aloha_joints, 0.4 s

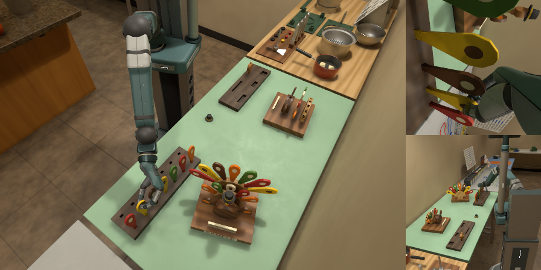R joints -24 58 80 -25 -71, 779 298 121, 83 -25 -50, 29 96 0, 3, tips 15 38 124, 22 56 126, 4 57 125. Torso joints 728. Base. Camera 1009 588 920, -57 -19 -80, -33 95 1
[-0.427, 1.018, 1.392, -0.430, -1.234, 0.03, 0.015, 0.038, 0.124, 0.022, 0.056, 0.126, 0.004, 0.057, 0.125, 0.728, 0.000, 0.000, 0.000]

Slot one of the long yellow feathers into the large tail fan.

[-0.427, 0.952, 1.415, -0.386, -1.235, 0.00, 0.017, 0.059, 0.116, 0.020, 0.042, 0.120, 0.004, 0.051, 0.122, 0.728, 0.000, 0.000, 0.000]
